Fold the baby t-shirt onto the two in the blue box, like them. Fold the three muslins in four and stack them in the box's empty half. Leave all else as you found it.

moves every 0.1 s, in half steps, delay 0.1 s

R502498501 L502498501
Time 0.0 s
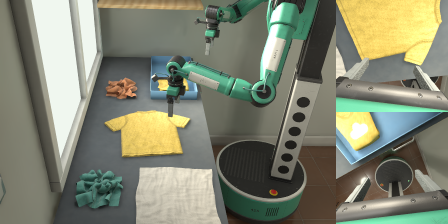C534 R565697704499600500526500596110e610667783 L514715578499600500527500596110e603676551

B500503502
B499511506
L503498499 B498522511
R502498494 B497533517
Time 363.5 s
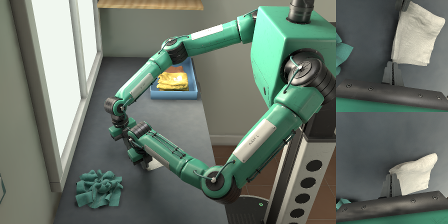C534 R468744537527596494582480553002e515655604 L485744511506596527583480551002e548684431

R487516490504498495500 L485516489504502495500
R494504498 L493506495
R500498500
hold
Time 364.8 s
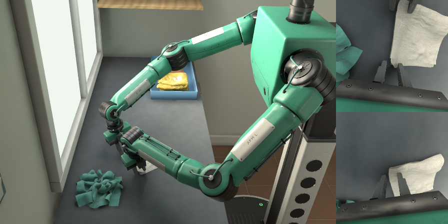C534 R464746534526596494582481554032e515657593 L480746508506596526584481551032e547684433

R496470498493502512500 L495472496493498512500e491484490
R500484500496500505500 L500484500497500507500
hold
hold
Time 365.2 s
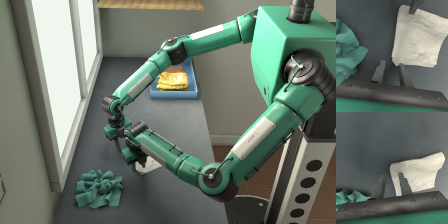C534 R462742533519598490583489554032e514654600 L479742507499598522585489552032e546681430

hold
L502498501
hold
R503496503 L501498503
hold
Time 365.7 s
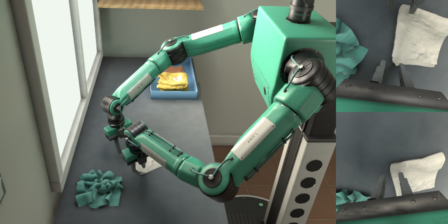C534 R463742533519598490583489554032e514654600 L479742507499598522585489552032e546681430

R503498503
hold
hold
R503486499498500506500 L506478496498502506503
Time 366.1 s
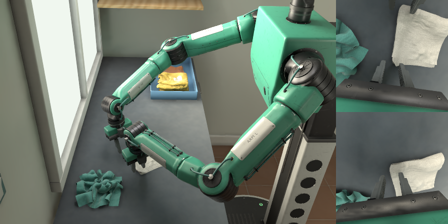C534 R463742534519598490583489554032e514654601 L479742507499598522585489552032e546682431

R503474497497502512520 L511456489495502511500
R506466496498502516500 L516438476494506515500
R508468492499500517500 L519432465491512516500
R509480489500500515500 L519436449489518511500
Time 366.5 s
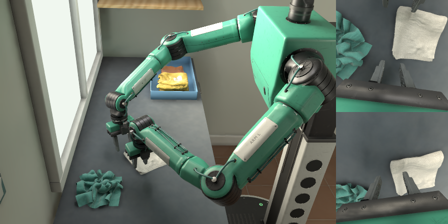C534 R463737533510599488584498553052e514651607 L481732504491598518587498549035e547679425

R511492485502500512500 L516444440488520504500
R513500484504500506500 L516454431487522499500
R515500485505500504500e493492480 L516458426487526499500
R518500484507500505500 L515466422488526497500
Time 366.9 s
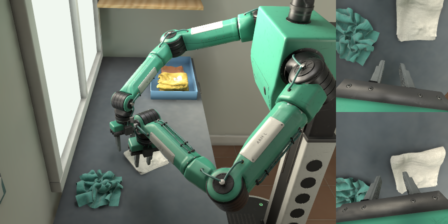C534 R465736530503599490584503553052e513648608 L484721490490599511594505535035e549672414

R518500484508500506500 L514470419487526495500
R518502484509500504500 L514476419488528493500
R518502484508500501500 L512482420489528491500
R516502487506500500500 L510486435490522492500
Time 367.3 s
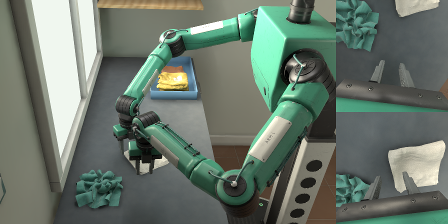C534 R469736526500600496584502554052e512646604 L487715472496600503599504514035e553664404

R512500492504502500500 L506492455494516493500
L505496478
R502498501502500501500 L502496494499502497500
hold
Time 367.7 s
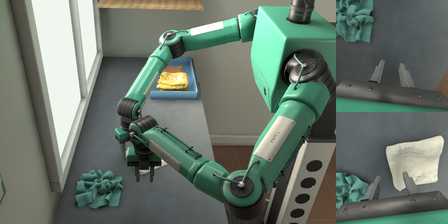C534 R470737524500600499585500553052e512646601 L488714463500600500600500504035e555660399

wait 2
R504498502
R504506502
R506518500501500498500
R507534499502500496500
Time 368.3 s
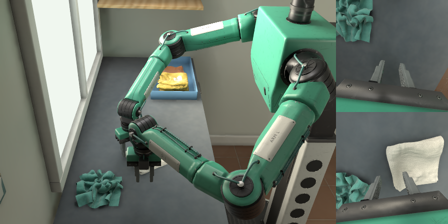C534 R470737524500600500585500553052e512647600 L488714463501600500600499504035e555659399

R507544499502500496500
R504544500502498496500
R504536502
R502520501
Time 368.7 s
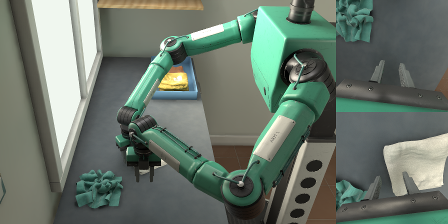C534 R471746523503600501584497554052e513652596 L488714463501600500600499504035e555659399

R503508503
hold
hold
hold
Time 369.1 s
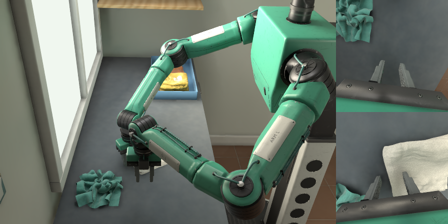C534 R471749523503600501584497554052e514654595 L488714463501600500600499504035e555659399

hold
hold
R499496502
hold
R502498501
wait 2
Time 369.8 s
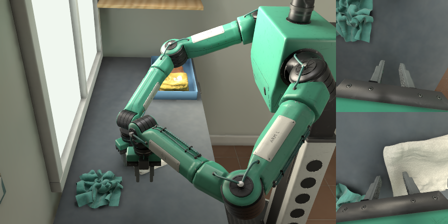C534 R471749523503600501584497554052e514654595 L488714463501600500600499504035e555659399

hold
R501502503
R501504503
R504506502
R504506502
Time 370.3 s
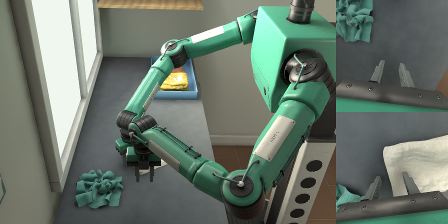C534 R471750523503600501584497554052e514654594 L488714463501600500600499504035e555659399

R501506503
R501506503
R501508503
hold
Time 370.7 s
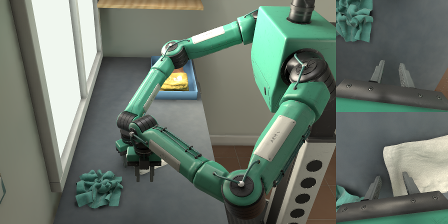C534 R471751523503600501584497554052e514655594 L488714463500600500600500504035e555659399

hold
R501506503
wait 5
R503506503500500500496
R505506504
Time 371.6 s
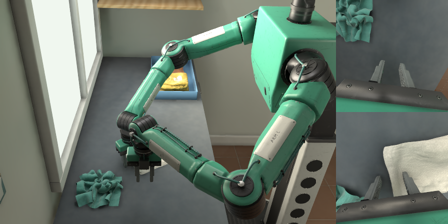C534 R471751523503600501584497554052e514655594 L488714463501600500600499504035e555660399

R507506505500500500495
R508506506
R508506506499500502495
R508506506
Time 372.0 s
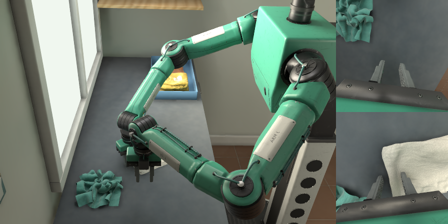C534 R472751523503600502584497554043e514655594 L488714463501600500600499504035e555660399

R507506505498500499496
R508506506
R507506505500502500496
R508506506
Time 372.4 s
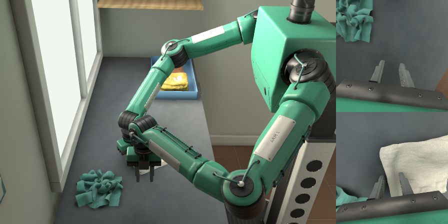C534 R472751524503600501584497554034e514655596 L488714463501600500600499504035e555660399

R507506505499500502495
R508506506
R507506505500500500496
R507506505500500500500
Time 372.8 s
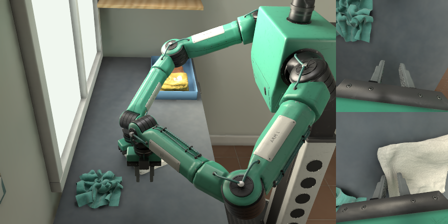C534 R473751525502600501584497553025e514655597 L488714463501600500600499504035e555659399

R507506505500500500495
R508506506
R508506506498500499494
R508506506
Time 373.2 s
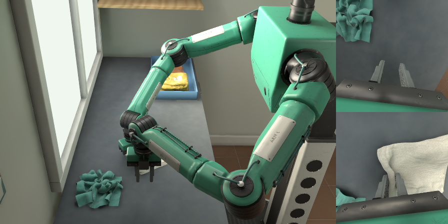C534 R474751525503600502584497553018e514654597 L488714463501600500600499504035e555660399

R508506506500500500496
R508506506
R508506506500500500497
R510506506
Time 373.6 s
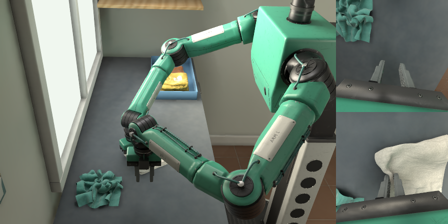C534 R475751525503600501584497554010e514654598 L488714463501600500600499504035e555659399

R510508506500500500495
hold
R508506506
hold
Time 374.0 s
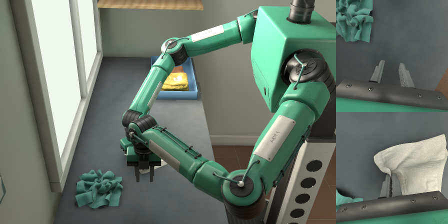C534 R475751526502600501584497553003e514654599 L488714463501600500600499504035e555659399

hold
hold
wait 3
R505490504500500500500
R508480506
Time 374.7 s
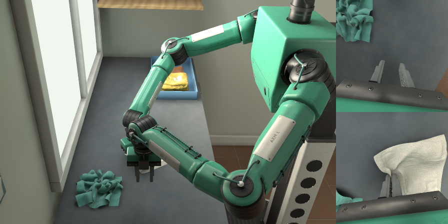C534 R476751526502600501584497554003e514654600 L488714463501600500600499504035e555659399

R509470504497500503500
R510464506
R510458506498500504500
R512458507498500506500
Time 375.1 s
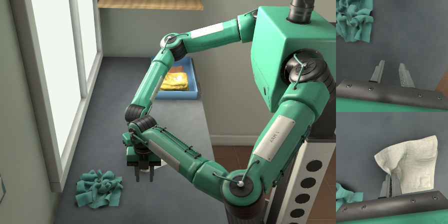C534 R477744527501600500584499554003e513651604 L488714463501600500600499504035e555659399

R514462508496500505500
R515464511497500503500
R513470510498500504500
R510478506498500504500
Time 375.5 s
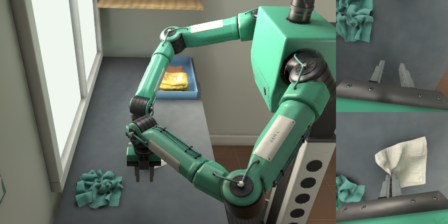C534 R480736529497600498584504554003e512646610 L488714463501600500600499504035e555659399

hold
R504496502
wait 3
R501498503
hold
Re498504499 Le497504503
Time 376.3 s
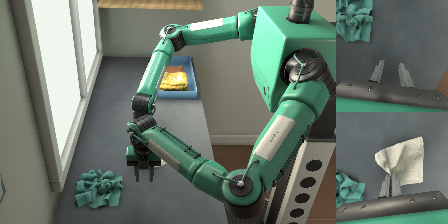C534 R481734529496600497584505554003e512644612 L488714463501600500600499504035e555659399

Re497506501 Le495508502
Re497508501 L502496501e495512502
R502496501e499510502 Le495514502
Re498512504 Le493516501
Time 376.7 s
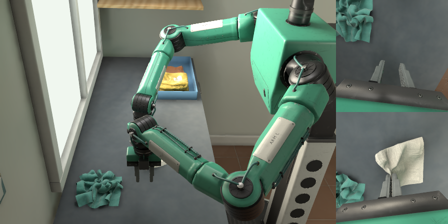C534 R481735529496600497584505554003e512645613 L488714463500600500600500504035e555661399

Re498514504 Le493518501
R501496503e498514506 Le491520501
Re498516506 L501496503e491522501
Re498518506 Le491524501
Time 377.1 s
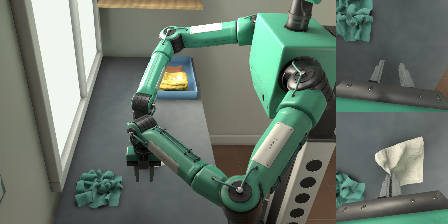C534 R481734529496600497584505554003e512647614 L488714463501600500600499504035e554664398

Re497518503 Le491526501
Re496520505 Le490528502
Re498522506 Le488528502
Re498522506 Le488528502
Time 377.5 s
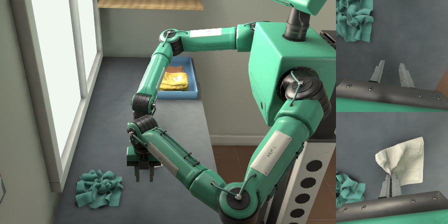C534 R481734529496600497584505554003e511651616 L488714463500600500600500504035e553670398

Re498522504 Le488528502
Re498522504 Le488528504
R502498501e498522504 Le488528504
Re499522502 Le488530504
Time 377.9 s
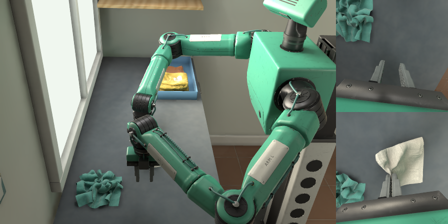C534 R481734529496600497584505554003e510655617 L488714463500600500600500504035e551676398

Re499524502 Le488530504
Re499524502 Le487528505
Re499522502 Le487528505
Re499522502 Le487526505
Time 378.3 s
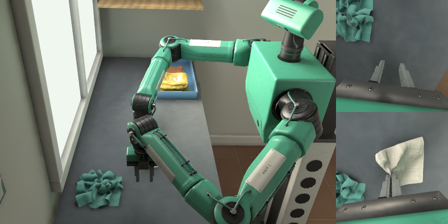C534 R481734529496600497584505554003e510660618 L488714463501600500600499504035e549682398

Re499520502 Le489524506
R502498501e500518500 L499498502e489520506
Re500518500 Le491518505
Re500516500 L502500501e491518505
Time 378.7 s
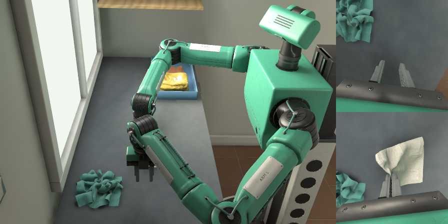C534 R481734529496600497584505554003e510663619 L488714464500600500600500504035e547687398

R501500503e500514500 Le492514503
Re499514502
hold
Re499506497 Le496508505
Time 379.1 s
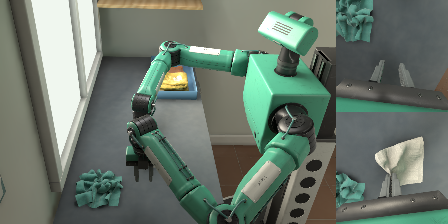C534 R481734529496600498584505554003e510666620 L488714463501600500600499504035e546690398

R502500501
hold
hold
hold
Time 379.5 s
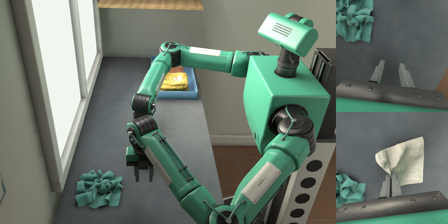C534 R481734529496600498584505554003e510667620 L488714463501600500600499504035e546691399

hold
R513478505500502500500
R525456513501502498500
R535436521503504499500
R542428528503508499500
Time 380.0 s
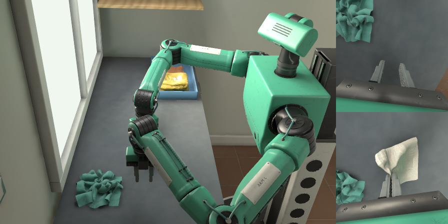C534 R484728531497600498585504553003e511664621 L488714463501600500600499504035e546691399

R544424536501512503500
R542428544500516504500
R541438552498520504500
R541450563499522502500
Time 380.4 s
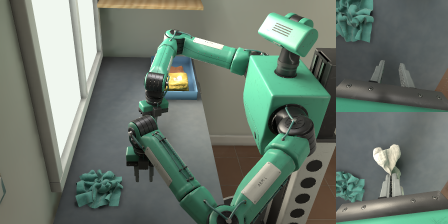C534 R493713539494600499590506544003e514655630 L488714463501600500600499504035e546691399

R541466573499520502500
R540478582499518502500e544488577
R536486586500516500500e549492579
R533488587500514500500
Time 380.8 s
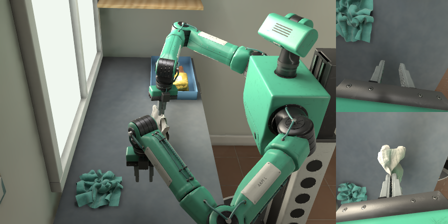C534 R501706555492600499595508530003e522651645 L488714463501600500600499504035e546691399

R530490588500514500500
R530492588498512499500
R531494587498510499500
R533494587500510500500
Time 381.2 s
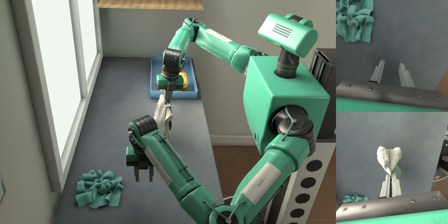C534 R507704574492600499597508521003e536652663 L488714464501600500600499504035e546691399

R534492586500510500500e577506565
R536490584500508500500
R539490583500508500500
R539492583500508500500
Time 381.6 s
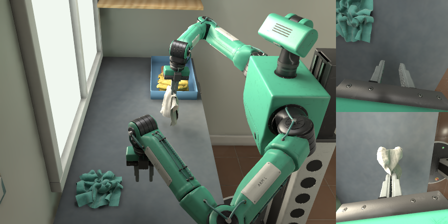C534 R515703593491600499599509514003e553654678 L488714464501600500600499504035e546691399

R541492584500508500500
R542490582500508500500
R542490580502508501500
R542492580502508501500
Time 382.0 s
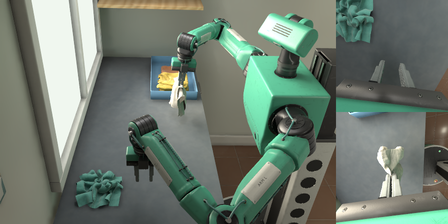C534 R523701611491600499599509508003e575660689 L488714464501600500600499504035e546691399

R544494581500506500500
R544494581499504502500
R544496581
R542498580
